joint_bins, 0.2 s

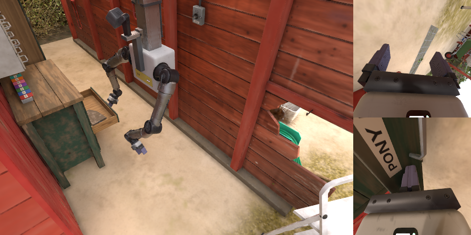R joints 19 59 -120 61 -75 -50 92, 182 -586 423, 69 -2 -73, -73 2 -69, 0. L joints 28 6 -97 58 32 -95 82, 269 120 402, -13 65 -75, -6 75 66, 94. Torso joints 221. Base. Camera 809 1194 1830, -48 -56 -67, -75 66 -2

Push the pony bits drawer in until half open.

137 127 131 125 126 140 130 1 129 128 128 127 128 128 127 255 128 128 128 128
